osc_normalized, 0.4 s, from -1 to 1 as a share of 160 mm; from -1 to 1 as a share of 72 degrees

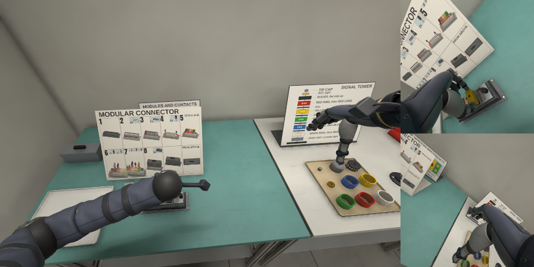R 408 -365 337, 0 0 -100, 100 0 0, 96, tips 15 -12 123, 21 106 124, 4 106 125, -13 107 122, -28 104 102. L 449 71 74, -8 18 -98, -100 -2 7, 18, tips 15 -25 124, 16 -70 125, 6 -45 63, -10 -43 56, -22 -41 51. Base. Head -6 43. Camera 133 -9 654, 73 -7 -68, -10 -99 0

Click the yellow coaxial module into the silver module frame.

[0.000, 0.000, 0.000, 0.000, 0.000, 0.000, -1.00, 0.000, 0.000, 0.000, 0.000, 0.000, 0.000, 0.000, 0.000, 0.000, 0.000, 0.000, 0.000, 0.000, 0.000, 0.000, -0.015, -0.009, -0.007, -0.019, -0.053, -0.008, 0.95, 0.000, 0.000, 0.000, 0.000, 0.000, 0.000, 0.000, 0.000, 0.000, 0.000, 0.000, 0.000, 0.000, 0.000, 0.000, 0.000, 0.000, 0.000, 0.000, 0.000]
